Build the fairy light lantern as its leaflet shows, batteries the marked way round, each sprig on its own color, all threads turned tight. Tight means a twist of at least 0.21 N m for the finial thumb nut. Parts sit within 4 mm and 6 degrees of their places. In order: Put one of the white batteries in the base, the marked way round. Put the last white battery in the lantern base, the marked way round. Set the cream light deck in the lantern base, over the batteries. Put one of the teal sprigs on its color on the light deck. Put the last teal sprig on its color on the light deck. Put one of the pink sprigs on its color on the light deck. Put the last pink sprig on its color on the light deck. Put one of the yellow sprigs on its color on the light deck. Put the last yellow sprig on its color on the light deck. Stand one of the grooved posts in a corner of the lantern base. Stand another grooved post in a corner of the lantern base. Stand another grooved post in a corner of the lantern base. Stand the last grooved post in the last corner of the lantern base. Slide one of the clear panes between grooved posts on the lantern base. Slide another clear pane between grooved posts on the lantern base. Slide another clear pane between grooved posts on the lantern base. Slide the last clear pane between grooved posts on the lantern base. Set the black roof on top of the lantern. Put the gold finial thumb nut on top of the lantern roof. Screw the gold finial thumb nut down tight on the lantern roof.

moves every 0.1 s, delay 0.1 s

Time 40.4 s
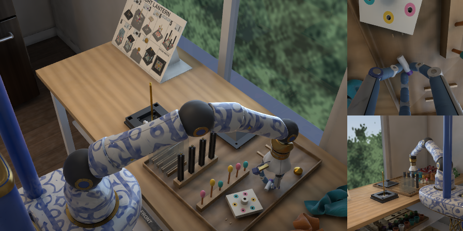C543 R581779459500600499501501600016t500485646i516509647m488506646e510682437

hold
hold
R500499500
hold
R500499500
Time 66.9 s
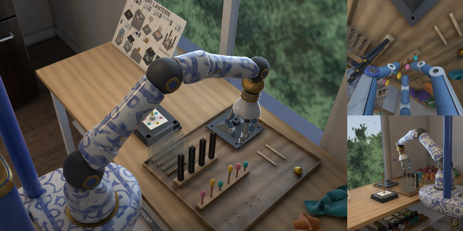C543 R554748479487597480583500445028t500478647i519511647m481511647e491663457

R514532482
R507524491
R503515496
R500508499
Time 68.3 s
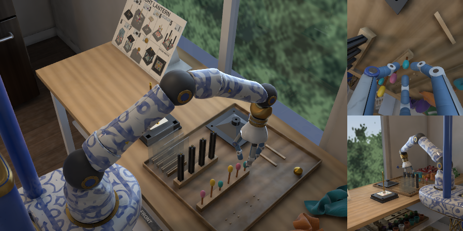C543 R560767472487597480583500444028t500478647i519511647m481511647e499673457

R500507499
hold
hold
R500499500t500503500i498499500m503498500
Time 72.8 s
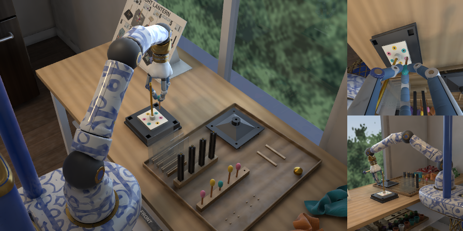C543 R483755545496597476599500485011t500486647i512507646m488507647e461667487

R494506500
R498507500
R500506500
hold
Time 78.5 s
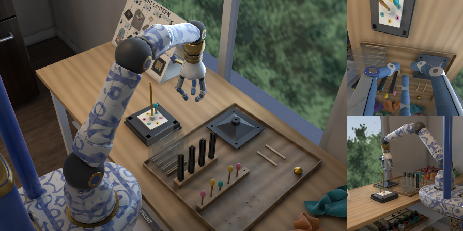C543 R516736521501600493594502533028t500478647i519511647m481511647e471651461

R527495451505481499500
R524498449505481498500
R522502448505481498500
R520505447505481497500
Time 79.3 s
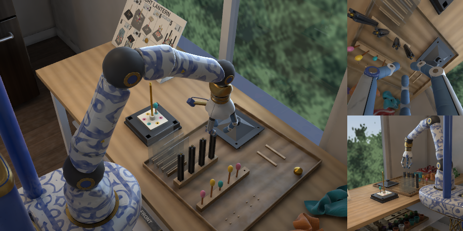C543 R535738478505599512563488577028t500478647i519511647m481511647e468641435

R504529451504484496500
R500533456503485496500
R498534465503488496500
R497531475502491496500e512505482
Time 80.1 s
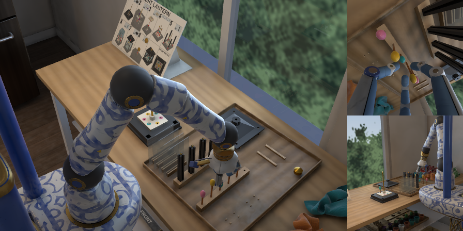C543 R535760450508597523532476592028t500478647i519511647m481511647e474643420

hold
R500500500
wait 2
R500505501
R500511501499500500500
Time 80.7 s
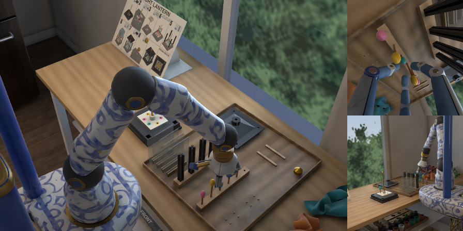C543 R535760450508597523532476592028t500478647i519511647m481511647e474643420

R499516501
R499518501
R499517500
R500513500
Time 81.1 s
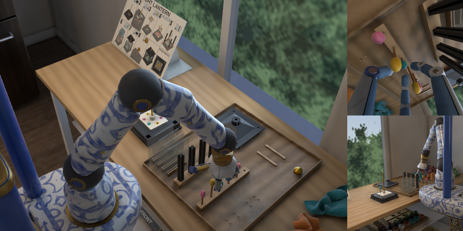C543 R535767451508597522532476592028t500478647i519511647m481511647e479646420

R500508500
hold
hold
Rt500503500i497498500m503498500
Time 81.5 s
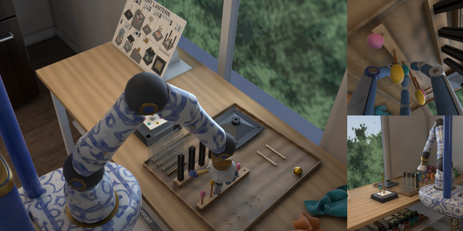C543 R535770451508597522532476592028t500478647i519511647m481511647e481647420

Rt500506500i495497500m505497500
hold
Rt500506500i495497500m505497500
Rt500506500i495497500m505497500
Rt500506500i495497500m505497500
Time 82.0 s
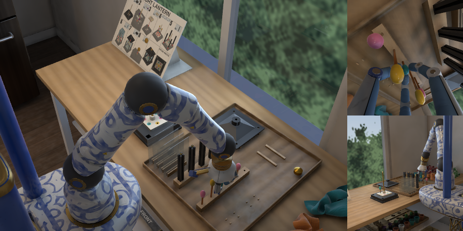C543 R535770451508597522532476592017t500484647i514508647m485508647e481647420

Rt500503498i495497497m505497497
Rt500507495i489494493m511494493
R500500500t500512493i483490489m517490489
Rt500513493i483491489m517491489
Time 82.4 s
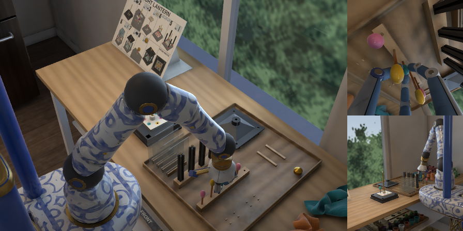C543 R535770451508597522532476592013t500486646i513507647m487507647e481647420

hold
hold
R500495500
R500489500
R500483500
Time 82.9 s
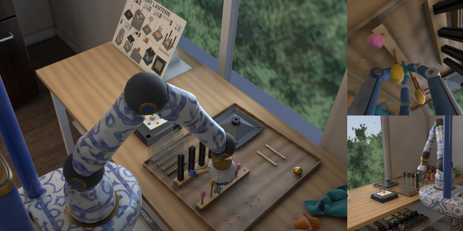C543 R535769451508597522532476592012t500487646i512507646m488507646e479646420

R500478501
R500470503500499500500
R500463507
R500456514500498500500
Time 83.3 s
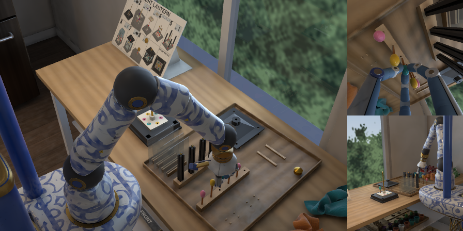C543 R535760451508597522531476592011t500487646i512507646m488507646e474643421

R499454522500497500500
R498455530500497500500
R497458535500497501500
R496463540500497501500
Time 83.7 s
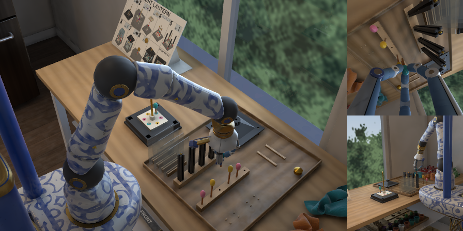C543 R535741460508597522529477593011t500487646i512507646m488507646e464638425

R494468543501497500500
R489473546501497500500
R485479548501497501500
R480487549501497501500
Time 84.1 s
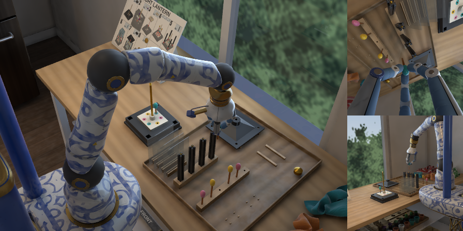C543 R532727477507597522525477594011t500487646i512507646m488507646e460637429

R476495547501497500500
R469504543500496500500
R465512539500496500500
R462518534501497500500
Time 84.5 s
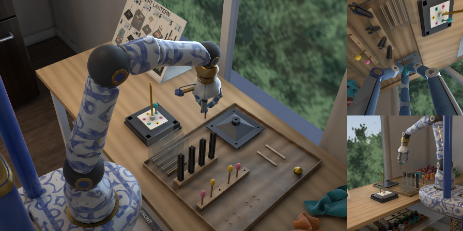C543 R522725497505597523521477595011t500487646i512507646m488507646e460638434

R460522529501498500500
R458524526501497500500
R458526524
R458527522501498500500
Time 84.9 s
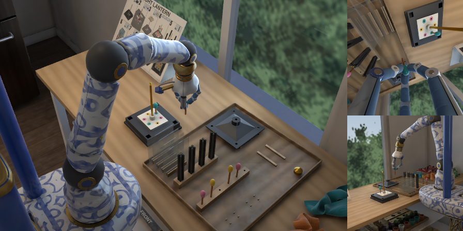C543 R504735512505597523516476596011t500487646i512507646m488507646e458638439

R458527521501498501500
R458527521m517493490
R459526522
R463522520500500500500
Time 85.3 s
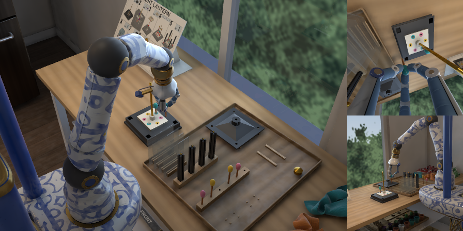C543 R488745520504597524514476596011t500487646i512507646m488507646e459639444

R470518517
R480514512
R488512507
R495509503
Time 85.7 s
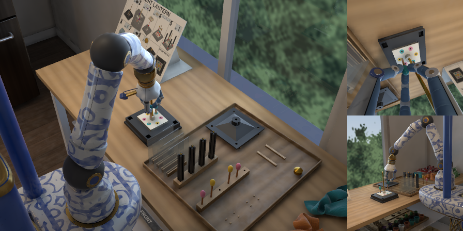C543 R476754528504597524514476596012t500487646i513507646m488507646e459641452

R499508501
R501506500
hold
hold
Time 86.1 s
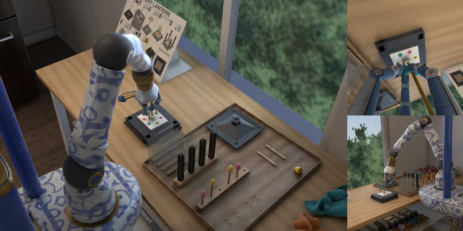C543 R475757529503597524514476596012t500487646i513507646m488507646e460642454

R500500500i482492490
hold
hold
hold
R499502498
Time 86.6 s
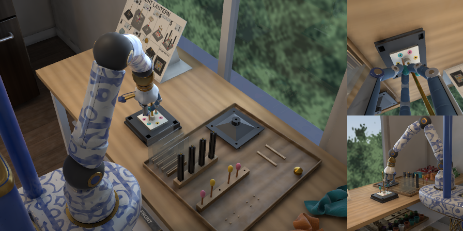C543 R475758529504597524514476596012t500487646i512507646m488507646e460643454

R499505497
R498508497
R498509497
R499509498
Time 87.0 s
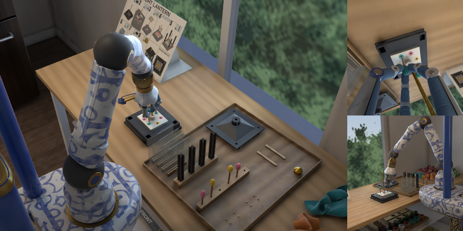C543 R474759528504597524514475596012t500487646i512507646m488507646e460643455

R500507500
R500504500
R500501500
hold
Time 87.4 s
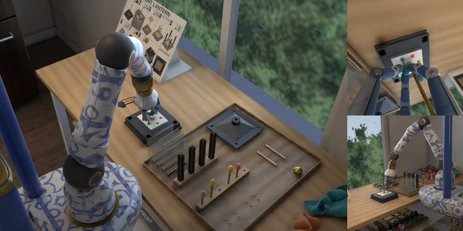C543 R474763528503597524514476596012t500487646i512507646m488507646e461644457

hold
R501502501t500509496i485494493m514494493
R501504502t500507497i487495494m512495495
R501505502t500506497i489496494m510496495
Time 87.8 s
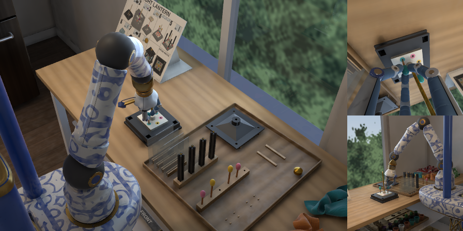C543 R474763528504597524514476596012t500487646i512507647m488507646e461644457

R500505501t500505498i490496495m509496496
Rt500504498i491497496m509497496
Rm508497496
Ri492497496
